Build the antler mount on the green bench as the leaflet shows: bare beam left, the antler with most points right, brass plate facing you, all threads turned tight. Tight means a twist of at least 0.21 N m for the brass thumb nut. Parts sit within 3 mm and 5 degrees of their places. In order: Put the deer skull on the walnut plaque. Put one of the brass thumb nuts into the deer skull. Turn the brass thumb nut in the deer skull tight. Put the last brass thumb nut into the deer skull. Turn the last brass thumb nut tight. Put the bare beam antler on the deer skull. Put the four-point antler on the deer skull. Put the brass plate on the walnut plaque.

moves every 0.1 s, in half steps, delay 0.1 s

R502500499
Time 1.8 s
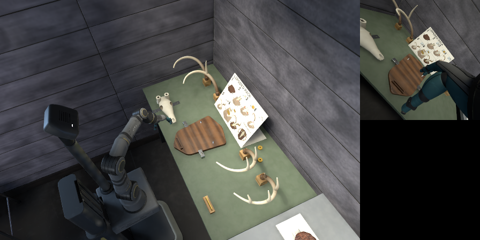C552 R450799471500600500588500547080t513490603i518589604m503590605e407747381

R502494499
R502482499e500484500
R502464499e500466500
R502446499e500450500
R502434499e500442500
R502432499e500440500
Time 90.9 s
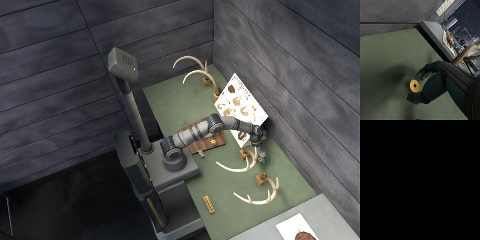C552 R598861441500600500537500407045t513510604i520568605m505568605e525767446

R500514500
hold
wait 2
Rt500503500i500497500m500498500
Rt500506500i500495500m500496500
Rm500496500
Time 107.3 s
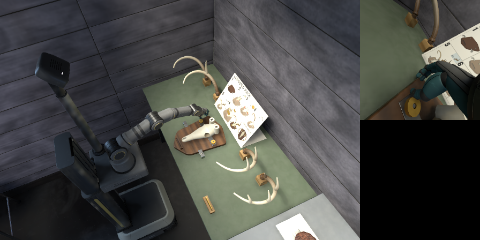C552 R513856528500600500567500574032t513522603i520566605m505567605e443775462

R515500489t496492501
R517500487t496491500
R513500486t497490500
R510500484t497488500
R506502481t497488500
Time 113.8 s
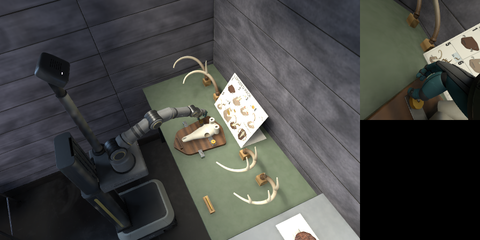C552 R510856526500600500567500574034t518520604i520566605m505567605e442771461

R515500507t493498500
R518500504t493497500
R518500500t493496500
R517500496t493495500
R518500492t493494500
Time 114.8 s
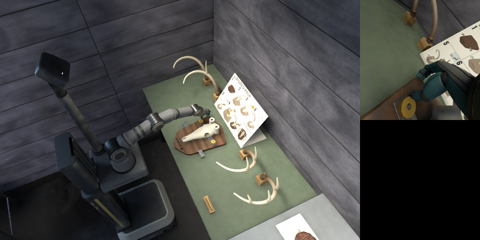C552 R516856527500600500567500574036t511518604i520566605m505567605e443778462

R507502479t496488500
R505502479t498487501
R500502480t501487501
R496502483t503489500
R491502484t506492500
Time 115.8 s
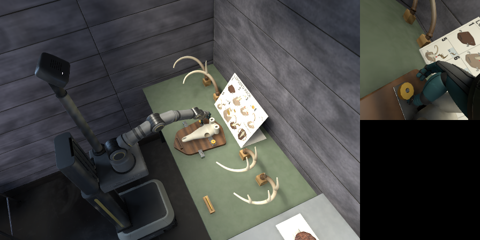C552 R516857521500600500567500574048t510505604i520566605m505567605e445774458

R482498496t507504501
R482498500t507504501
R483500504t507506500
R482500508t507506500
R483498511t507507500
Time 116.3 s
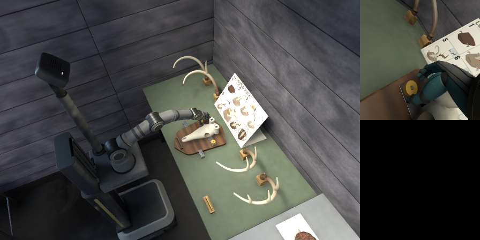C552 R513857520500600500567500574047t511507605i520566605m505567605e444771457

R485498513t508508500
R488498516t507510499
R492498519t506511499
R494498519t503512499
R500498518t500512499
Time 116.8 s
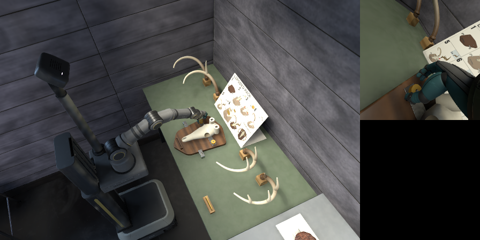C552 R510857523500600500567501574046t518508604i520566605m505567605e443769458

R505498515t498511499
R507498516t497510499
R509498514t495508499
R510498512t494506500
R512500509t493503500
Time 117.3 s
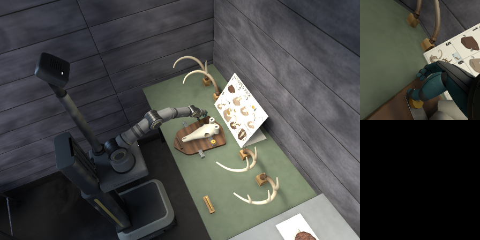C552 R510857527500600500567500574035t518519604i520566605m505567605e442772461

R515500505t493500500
R518500504t493498500
R518500502t492497500
R518500500t492496500
R518500494t492495500
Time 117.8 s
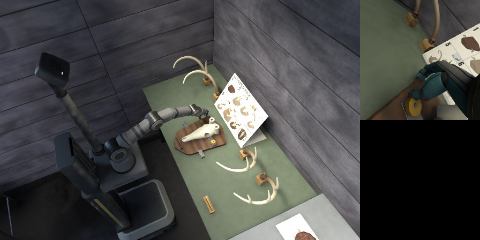C552 R512857528500600500567500574035t515519604i520566605m505567605e443775462

R519500490t493494500
R518500485t493493500
R516500483t493491500
R514502483t493490500
R510502482t495489500
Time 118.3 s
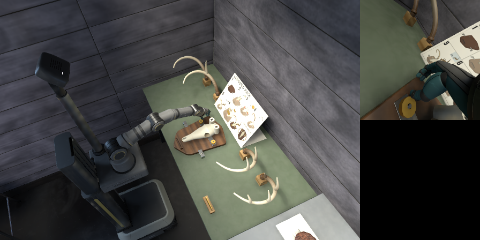C552 R516856527500600500567500574035t511519604i520566605m505567605e443778462

R506502481t496488500
R502502480t498487500
R500502480t500487500
R498502481t503488500
R494502482t505490500
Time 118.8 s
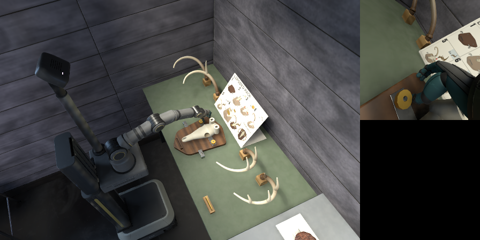C552 R517857524500600500567500574042t506512604i520566605m505567605e445778460

R491500484t507492500
R489500485t507495500
R486500489t507498501
R484500490t507500501
R483498494t507502501
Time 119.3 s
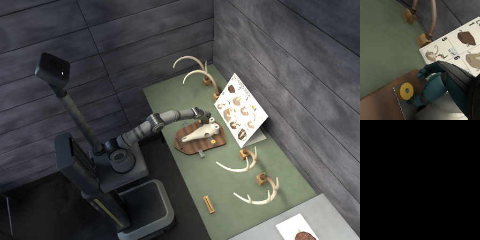C552 R516857521500600500567500574048t510505604i520566605m505567605e445774458

R482498496t507503500
R482498500t507504500
R481500502t507505500
R482500506t507506500
R483498511t507507500
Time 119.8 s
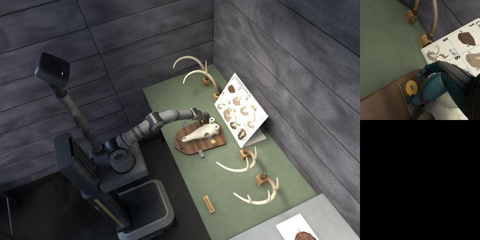C552 R513857520500600500567500574047t512507604i520566605m505567605e444771457

R485498513t506508500
R488498516t506509500
R492498517t505511500
R496498518t503512500
R498498518t501513499
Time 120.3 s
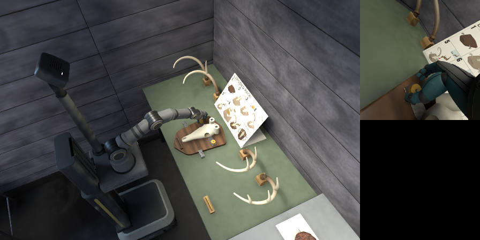C552 R510857523500600499567501574046t517507605i520566605m505567605e443770458

R500498518t498512499
R504498517t497511499
R509498514t495509499
R512498511t494506499
R512500509t493503499
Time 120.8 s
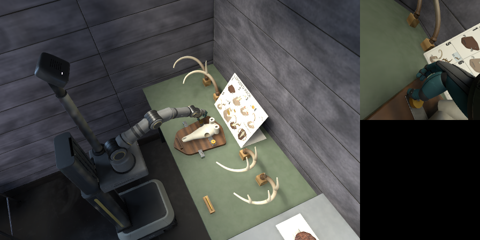C552 R510857526500600500567500574035t517519604i520566605m505567605e442772461

R512500509t494500500
R515500505t493498500
R518500502t493497500
R519500498t494496500
R519500496t494495500
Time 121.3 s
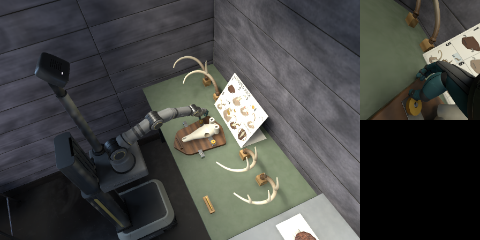C552 R512857528500600500567500574035t514518604i520566605m505567605e443775462

R520500494t494494500
R519500490t493493500
R515500487t493493500
R512500482t494492500
R510500482t495491500
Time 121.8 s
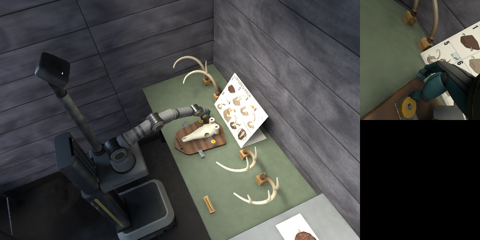C552 R516857527500600500567500574036t511518604i520566605m505567605e444778462

R509502479t496489500
R507502479t497488500
R500502480t499487501
R496502481t501488501
R494500482t503490501
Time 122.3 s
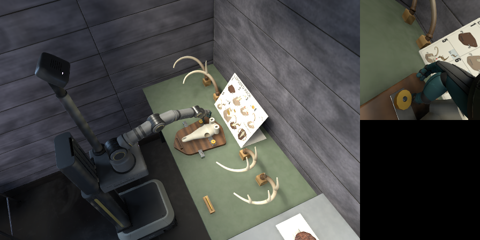C552 R517857524500600500567500574042t506512604i520566605m505567605e445777460

R491502484t505491500
R489500485t507493500
R488500489t507497500
R486498491t507500500
R483498492t507502500
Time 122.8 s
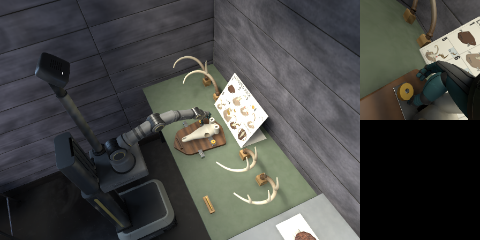C552 R515857521500600500567500574049t510504604i520566605m505567605e445774458

R483498494t507504500
R482498498t507505500
R483498504t507506500
R482498506t507506500
R482498508t507506500
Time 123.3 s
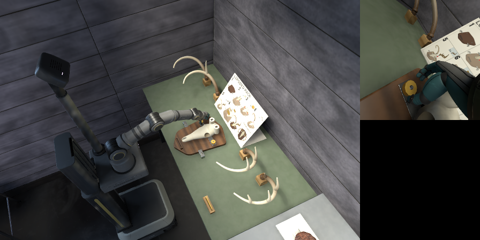C552 R513857520500600500567500574046t511507604i520566605m505567605e444771457

R483498504t508507500
R484500501t509508500
R487500495t506509500
R487500493t505510500
R490498490t501508500
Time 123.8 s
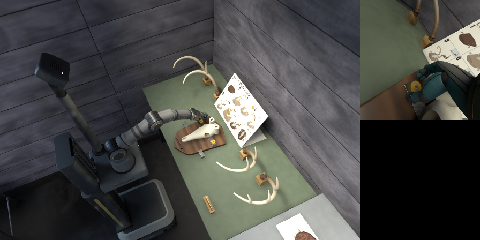C552 R510857520500600500567500574043t517511604i520566605m505567605e443769457

R492498490t500506500
R495500493t498504500
Rt497502500
Rt496498500
Rt496497500
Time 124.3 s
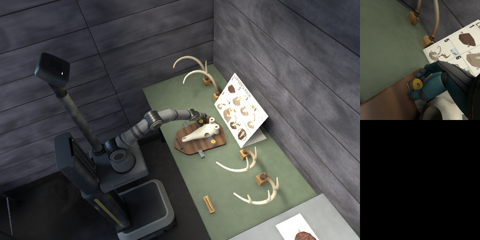C552 R509857519500600500567500574037t516517605i520566605m505567605e443767456

Rt496497500
Rt498497500
Rt499502500i500498500m500498500
Rt500505500i500495500m500495500
hold
Rt500505500i500495500m500495500
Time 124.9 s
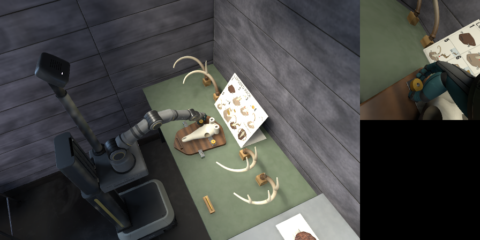C552 R509857519500600500567500574036t512516605i520565605m505565605e443767456

Rt500499500i500495500m500495500
Ri500495500m500495500
Ri500495500m500495500
Ri500495500m500495500
Ri500495500m500495500
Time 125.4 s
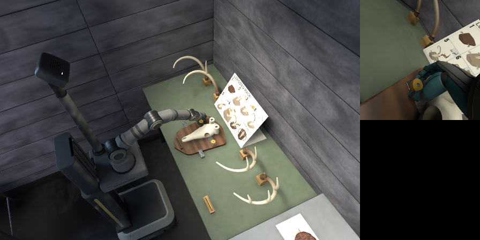C552 R509857519500600500567500574029t512516605i520557605m505557605e443767456

Ri500495500m500495500
Rt501507499i500498499m500498499
Rt502520495i499493497m500493496
Rt503531490i498487495m500488494
Rt503532488i498485494m499486493
Rt502529490i498485495
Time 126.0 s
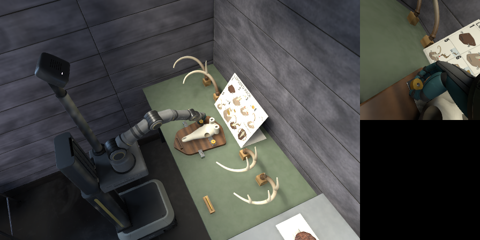C552 R509857519500600500567500574022t513519604i520554605m506554605e443767456

Rt501522494i498489497m499489496
Rt501523492i498488496m500488495
Rt502527491i498486495m501488495
Rt502528490i498486495m500487494
Rt502529490i497485495m500486494
Rt502531488i497484494m499485493
hold
R500498498500504500500
R500498498500508500500
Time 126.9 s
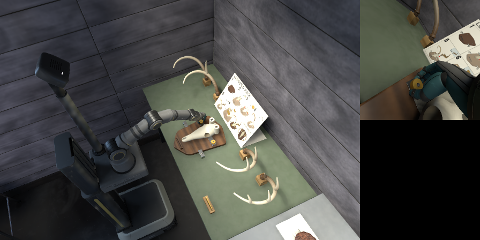C552 R509857519500600500567500574021t513519604i521553605m504553605e443767456

R500498500500512500500
R500498498500514500500
R500498500500516500500
R500498498500516500500
R500498498500518500500
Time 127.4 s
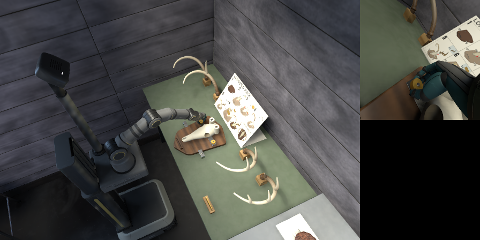C552 R509857519500600500572500569021t512519604i521553605m504553605e441766459

R502498498500516500500
R502498498500516500500
R502498498500516500500
R500498498500518500500
R502498498500518500500
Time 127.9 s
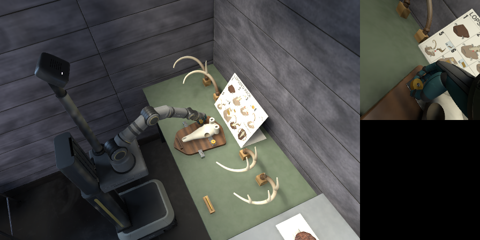C552 R509857519500600500579500561021t510520604i521553605m504553605e438765463

R502498498500518500500
R502498498500516500500
R500498498500516500500t508531488
R500498498500516498500
hold
